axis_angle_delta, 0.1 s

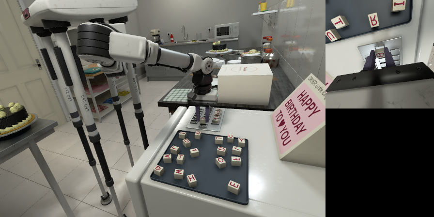R 630 130 48, -1 0 -100, -93 -36 1, 25. Base. Camera 989 -406 409, -68 60 -42, 70 70 -12

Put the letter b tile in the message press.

position: 0.0 0.0 -1.1; gripper: 1.9
